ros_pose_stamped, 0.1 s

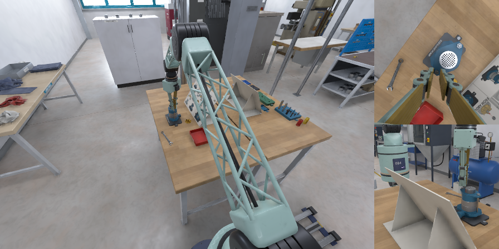R 1031 -47 172, -1 0 -100, 52 -85 0, 18. Camera 59 182 858, 70 -25 -66, -34 -94 0
pose: {position: {x: 1.0306, y: -0.0470, z: 0.1719}, orientation: {x: -0.962, y: -0.271, z: 0.002, w: 0.001}}
gripper: {position: 0.0175}

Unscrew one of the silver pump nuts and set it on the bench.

pose: {position: {x: 1.0306, y: -0.0470, z: 0.1593}, orientation: {x: -0.967, y: -0.255, z: 0.002, w: 0.001}}
